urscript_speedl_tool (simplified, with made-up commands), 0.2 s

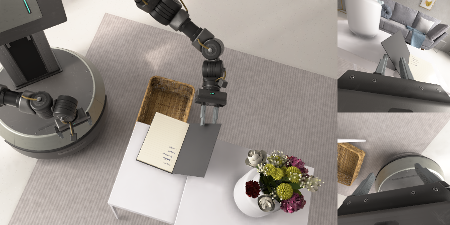R -271 1349 494, 0 100 0, -88 0 -48, 110. L 239 1177 466, -9 19 -98, -99 -9 8, 32. Camera 1759, 7 92 39, 100 -8 0

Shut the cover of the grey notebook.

right: speedl(in_tool([0.000, 0.000, 0.000, 0.00, 0.00, 0.00]), a=5)
right: rq_move(0)
left: speedl(in_tool([0.106, 0.155, -0.051, 0.01, 0.17, 1.50]), a=5)
left: rq_move(190)
